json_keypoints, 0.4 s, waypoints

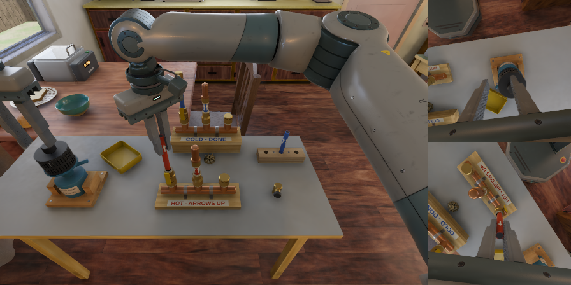R 515 131 218, 0 0 -100, -71 70 0, 14. L 497 410 258, 0 0 -100, 0 100 0, 45. Base. Head 0 43. Camera 138 3 588, 73 0 -69, 0 -100 0
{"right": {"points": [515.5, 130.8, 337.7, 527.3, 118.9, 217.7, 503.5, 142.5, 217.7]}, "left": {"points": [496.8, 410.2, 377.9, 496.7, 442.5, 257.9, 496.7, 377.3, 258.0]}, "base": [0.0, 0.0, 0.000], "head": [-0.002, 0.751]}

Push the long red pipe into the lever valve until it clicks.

{"right": {"points": [515.4, 130.3, 311.4, 522.6, 123.1, 191.4, 508.4, 137.1, 191.4]}, "left": {"points": [496.8, 410.4, 377.8, 496.8, 442.7, 257.8, 496.7, 377.5, 257.9]}}
